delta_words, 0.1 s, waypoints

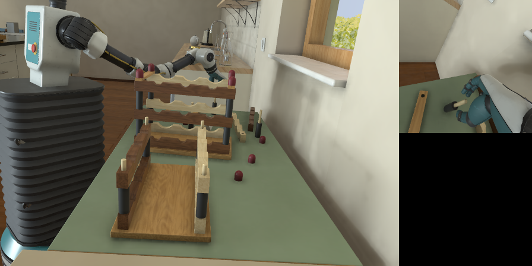R 109 338 1678, 0 100 0, 76 0 65, 39, tips 15 20 125, 24 73 125, 7 74 126, -10 40 66, -22 39 60. Base. Camera 455, 2 32 95, 100 -7 0

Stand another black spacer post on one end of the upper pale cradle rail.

R down 38 near 1 open 1t500500500i500501500m500501500r500500499l500500500 B500501501
